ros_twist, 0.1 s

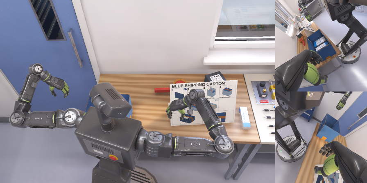R 325 -251 1049, -9 -6 -99, -10 99 -5, 49, tips 15 15 125, 21 79 126, 4 78 125, -12 79 122, -28 81 109. L 216 464 1100, -11 5 -99, -27 96 8, 49, tips 15 -14 124, 21 -78 125, 4 -79 125, -13 -79 122, -28 -81 110. Base. Camera -472 -417 2331, 55 28 -79, 36 -93 -7

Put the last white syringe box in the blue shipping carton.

right_twist: {linear: {x: 0.015, y: -0.263, z: -0.032}, angular: {x: 0.02, y: -0.01, z: -0.09}}
right_gripper: {position: 0.049}
right_thumb: {thumb_x: 0.000, thumb_y: 0.000, thumb_z: 0.000}
right_index: {index_x: 0.000, index_y: 0.000, index_z: 0.000}
right_middle: {middle_x: 0.000, middle_y: 0.000, middle_z: 0.000}
right_ring: {ring_x: 0.000, ring_y: 0.000, ring_z: 0.000}
right_little: {little_x: 0.000, little_y: 0.000, little_z: 0.000}
left_twist: {linear: {x: 0.000, y: 0.000, z: 0.000}, angular: {x: 0.00, y: 0.00, z: 0.00}}
left_gripper: {position: 0.049}
left_thumb: {thumb_x: 0.000, thumb_y: 0.000, thumb_z: 0.000}
left_index: {index_x: 0.000, index_y: 0.000, index_z: 0.000}
left_middle: {middle_x: 0.000, middle_y: 0.000, middle_z: 0.000}
left_ring: {ring_x: 0.000, ring_y: 0.000, ring_z: 0.000}
left_little: {little_x: 0.000, little_y: 0.000, little_z: 0.000}
cmd_vel: {linear: {x: 0.000, y: 0.000}, angular: {z: 0.00}}
